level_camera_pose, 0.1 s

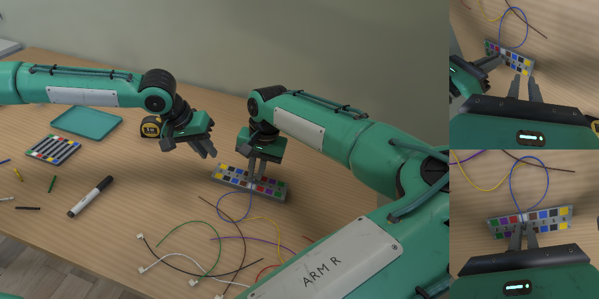R 108 538 503, -1 100 -3, -94 0 35, 12. L -15 493 527, 50 86 8, -84 46 31, 18. Camera 585, 4 67 74, 100 -5 0
R527634376499600497406500535012 L496623382550586508416546531018

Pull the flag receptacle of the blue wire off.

R527636376500600500406500535012 L496623382550586508416546530018
